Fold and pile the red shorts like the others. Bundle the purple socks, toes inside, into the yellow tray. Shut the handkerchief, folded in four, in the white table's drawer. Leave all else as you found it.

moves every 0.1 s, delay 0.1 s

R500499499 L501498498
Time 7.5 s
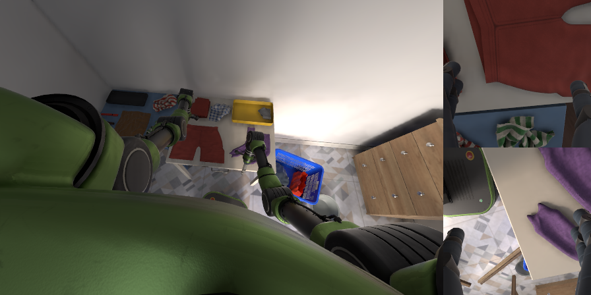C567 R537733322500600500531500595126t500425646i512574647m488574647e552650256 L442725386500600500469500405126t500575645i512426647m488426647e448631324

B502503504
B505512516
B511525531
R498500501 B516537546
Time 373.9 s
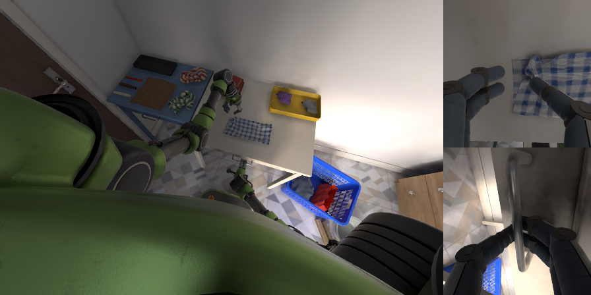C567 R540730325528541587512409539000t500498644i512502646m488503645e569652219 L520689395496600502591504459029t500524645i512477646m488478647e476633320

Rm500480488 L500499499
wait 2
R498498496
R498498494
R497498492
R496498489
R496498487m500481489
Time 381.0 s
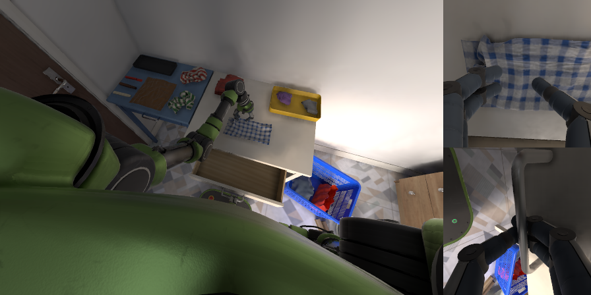C567 R518734265520577561523436573000t500502642i512502646m488503645e588650219 L534694379500600500595500467035t500527645i512474646m488474647e477640309

R497499491499500501500 L519509481501498501500
R498499491499500501500 L518510481501498501500
R498499491 L515512484501497501500
R498499491499500500500 L512513486
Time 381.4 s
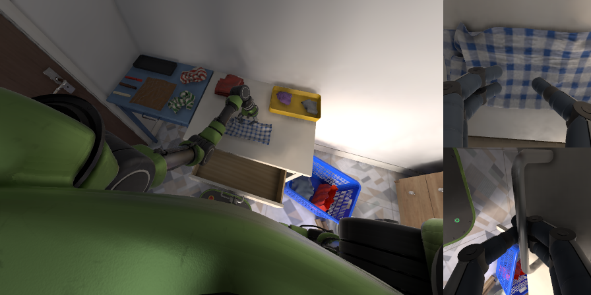C567 R518734264519577560524437574000t500502642i512502646m488503645e588650219 L540697374499600501595502470035t500527645i512474646m488474647e478641305

R497499492499500500500 L508515490
R497499492 L504516494500499500500
R498499492499500500500 L501517496500499500500
R498499492 L500516498
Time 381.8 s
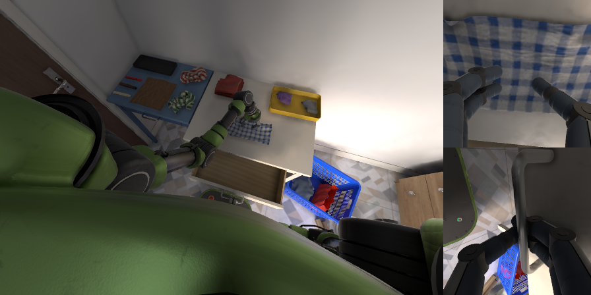C567 R517734263519578559524438574000t500502642i512502646m488503645e588650220 L544701371498600501596502472035t500527645i512474646m488474647e479642303

L500514499
L500511499
R498499494 L499507499
hold
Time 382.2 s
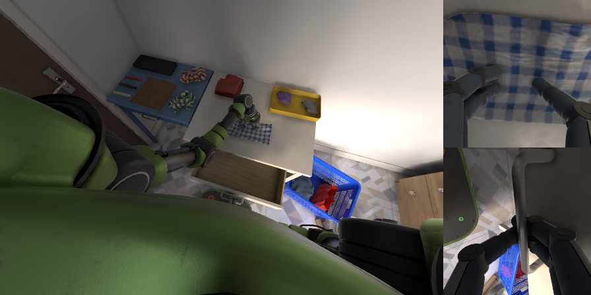C567 R517734262519579559524438575000t500502642i512502646m488503645e588650220 L544707371498600501596502473035t500527645i512474646m488474647e480642304

hold
Lt500501500
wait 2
Lt500496500i500504500m500505500
hold
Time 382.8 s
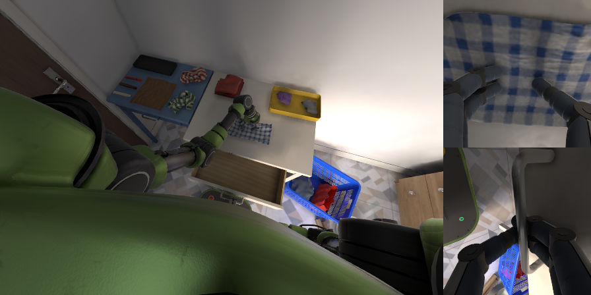C567 R517734262519579559524438575000t500502642i512502646m488503645e588650220 L544707371498600501596502473035t500527645i512474646m488474647e480642304

Li500504500m500505500
Lt500496500i500504500m500505500
Li500504500m500505500
Lt500497501i500504500m500505500
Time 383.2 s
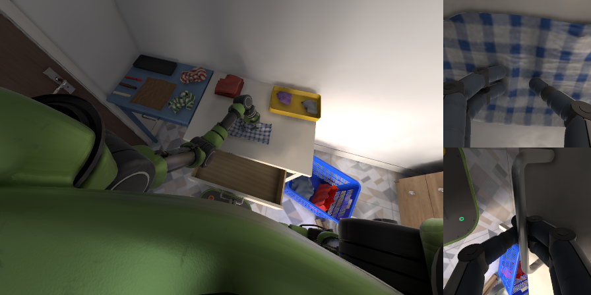C567 R517734262519579559524438575000t500502642i512502646m488503645e588650220 L544707371498600501596502473027t500523645i512479646m488479647e480642304

Lt500497501i500504500m500505500
Lt500496500i500504500m500505500
Lt500495500i500504500m500505500
Lt500495500i500504500m500505500
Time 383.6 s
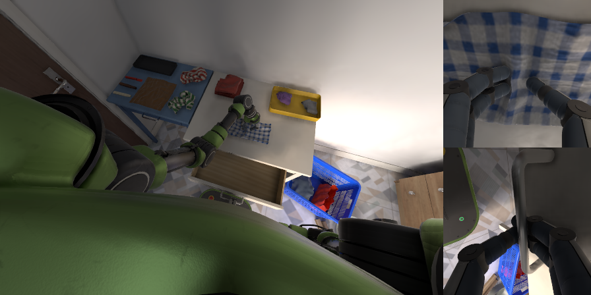C567 R517734262519579559524438575000t500502642i512502646m488503645e588650220 L544707371498600501596502473018t500519645i512483646m488485647e480642304

Li500504500m500505500
Lt500495500i500504500m500506500
Lt500495500i500504500m500506500
Lt500495500i500504500m500506500
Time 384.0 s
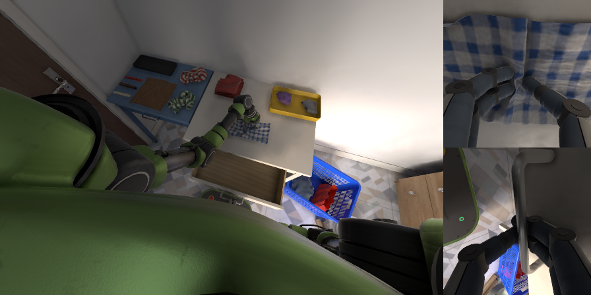C567 R517734262519579559524438575000t500502642i512502646m488503645e588650220 L544707371498600501596502473008t500514645i512488646m488490647e480642304

Lt500495500i500505500m500506499
Lt500495500i500505500m500506500
Lt500499500i500506500m500505500
Li500507499
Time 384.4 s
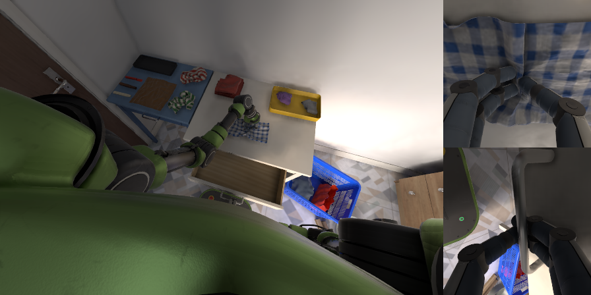C567 R517734262519579559524438575000t500502642i512502646m488503645e588650220 L544707371498600501596502473001t500511646i512490647m488495647e480642304

Li500508499
Lt500499499i500508499
Lt500487494i500511495m500511495
Lt500475487i500519489m500520489
Lt500467480i500524485m500526484
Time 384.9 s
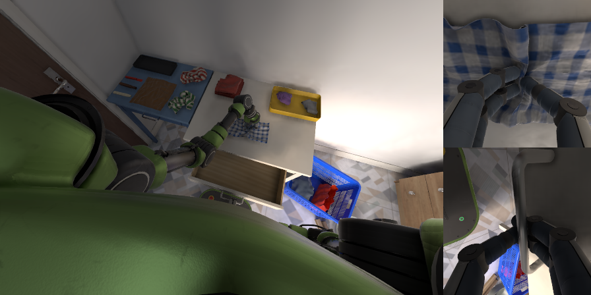C567 R521732264519579559523438575000t500502642i512502646m488503645e592647223 L547704373498600501596502473000t500512646i512495648m488498648e483639306

hold
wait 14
L499498498
L499495498
L499490498
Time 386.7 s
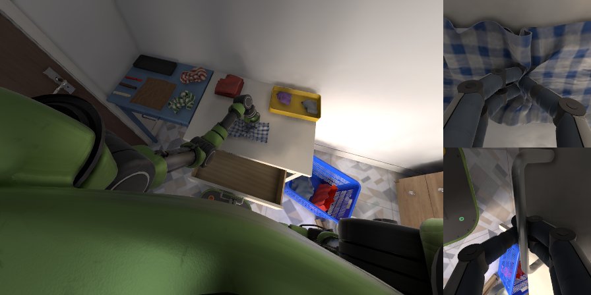C567 R517734262519579559524438575000t500502642i512502646m488503645e588650220 L544707371498600501596502473000t500510645i512497646m488498647e480642304

L499485499
L499483499m500524485
L499482499
L500481499
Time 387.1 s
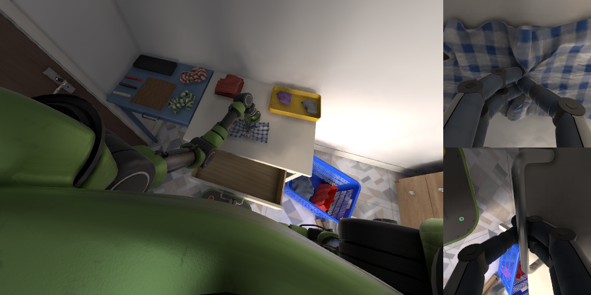C567 R517734262519579559524438575000t500502642i512502646m488503645e588650220 L544704371498600501596502473000t500509645i512497646m488500647e479642303

L500481499
L499481498
L499482499
L499484498
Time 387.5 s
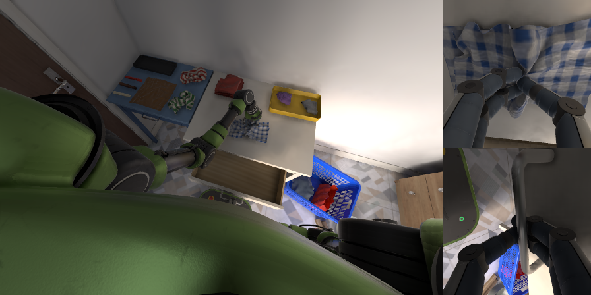C567 R517734262519579559524438575000t500502642i512502646m488503645e588650220 L544697371498600501596502473000t500509645i512497646m488500647e479642303

L499487499
hold
hold
hold
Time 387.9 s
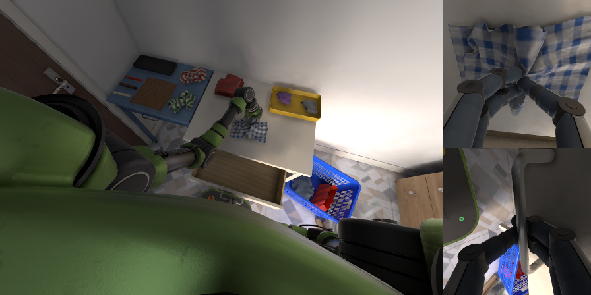C567 R517734262519579559524438575000t500502642i512502646m488503645e588650220 L544694371498600501596502473000t500509645i512497646m488500647e479642303

L500498499
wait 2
L499497498
L499494498
L498489497
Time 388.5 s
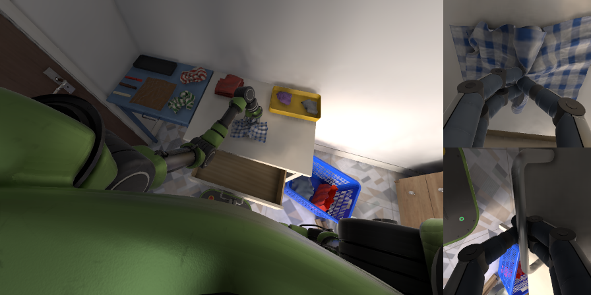C567 R517734262519579559524438575000t500502642i512502646m488503645e588650220 L544693371498600501596502473000t500509645i512497646m488500647e479642303

L498485496
L498481496
L498479496
L499478496500499499500
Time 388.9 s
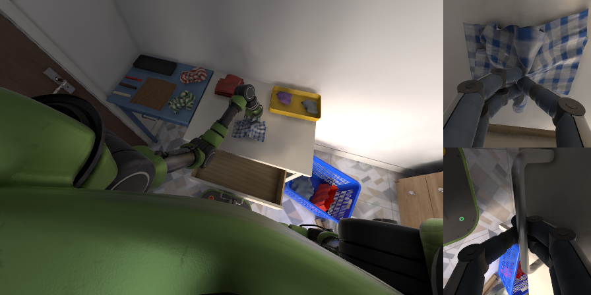C567 R517734262519579559524438575000t500502642i512502646m488503645e588650220 L544689370498600501596502473000t500509645i512497646m488500647e479642303

L498477495
L498477495
L498477495
L498477495
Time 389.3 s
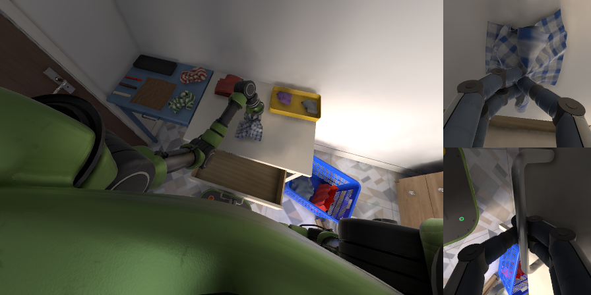C567 R517734262519579559524438575000t500502642i512502646m488503645e588650220 L543682369499600501596501474000t500509645i512497646m488500647e479643303

L498477495
L498477495500500499500
L498478496
L498478496
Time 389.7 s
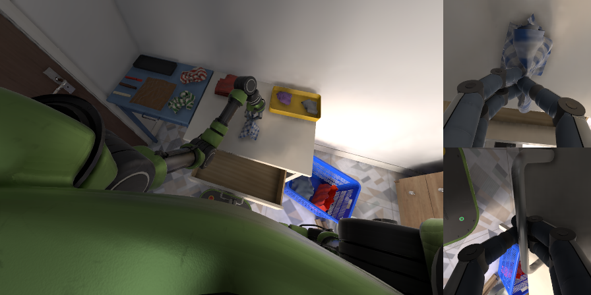C567 R517734262519579559524438575000t500502642i512502646m488503645e588650220 L543675368499600501596501474000t500509645i512497646m488500647e479642303

L498480496499499500500
L498483496
L499488497
L499492497
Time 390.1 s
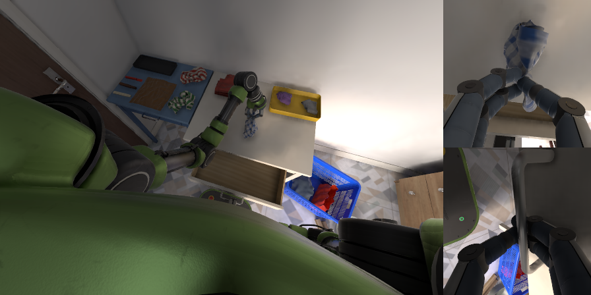C567 R517734262519579559524438575000t500502642i512502646m488503645e588650220 L543670367500600500597500474000t500509645i512497646m488500647e480642303

hold
hold
hold
hold
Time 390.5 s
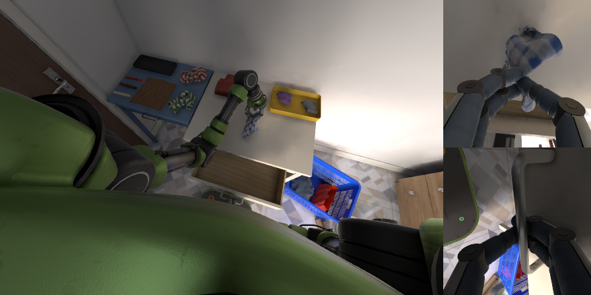C567 R517734262519579559524438575000t500502642i512502646m488503645e588650220 L543668366500600500597500474000t500509645i512497646m488500647e480642304

hold
hold
L499499499501500499500
hold
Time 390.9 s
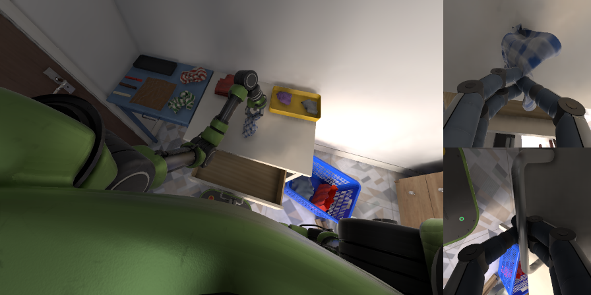C567 R517734262519579559524438575000t500502642i512502646m488503645e588650220 L543668366500600500597500474000t500509645i512497646m488500647e480642304

hold
L499499499500500500500
hold
hold
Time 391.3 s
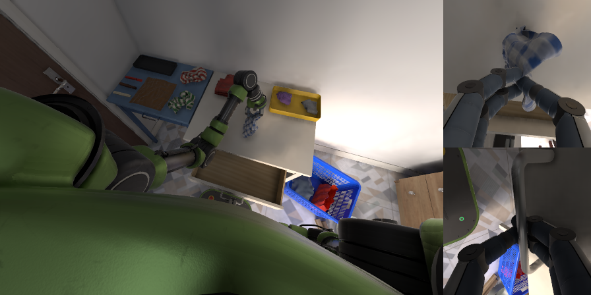C567 R517734262519579559524438575000t500502642i512502646m488503645e588650220 L542668367500600500597500474000t500509645i512497646m488500647e479642303

hold
hold
hold
hold
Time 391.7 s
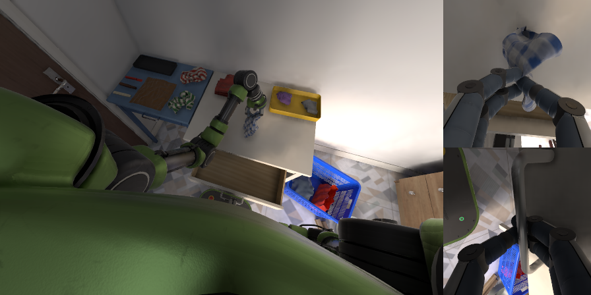C567 R517734262519579559524438575000t500502642i512502646m488503645e588650220 L542668367500600500597500474000t500509645i512497646m488500647e480642304

hold
hold
hold
hold
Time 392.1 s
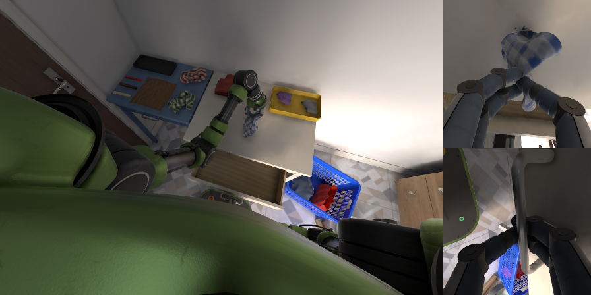C567 R517734262519579559524438575000t500502642i512502646m488503645e588650220 L542668367500600500597500474000t500509645i512497646m488500647e480642304

hold
hold
hold
hold
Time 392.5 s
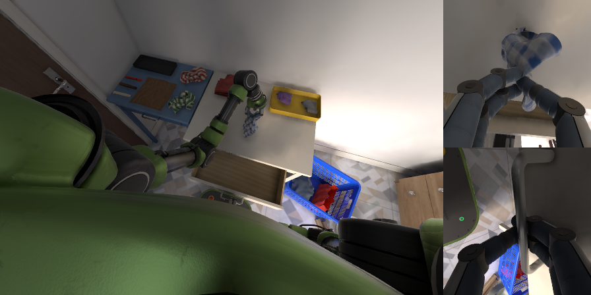C567 R517734262519579559524438575000t500502642i512502646m488503645e588650220 L542668367500600500597500474000t500509645i512497646m488500647e480642304

hold
hold
hold
hold
hold
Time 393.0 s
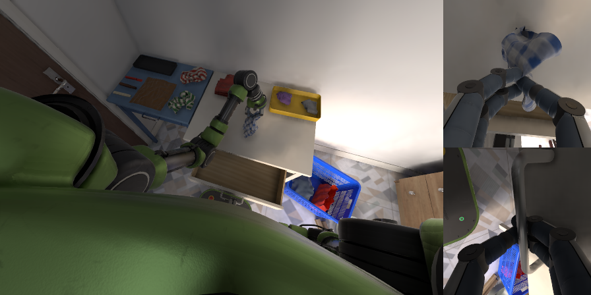C567 R517734262519579559524438575000t500502642i512502646m488503645e588650220 L542668367500600500597500474000t500509645i512497646m488500647e480642304

L500499498
L500499497
L499499495
L499498493
L499498491
L499497489
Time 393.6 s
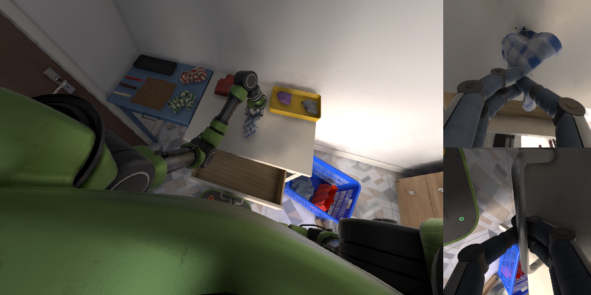C567 R517734262519579559524438575000t500502642i512502646m488503645e588650220 L542668366500600500597500474000t500509645i512497646m488500647e479642303

L499497488
L499497486500501500500
L499498485
L499498483
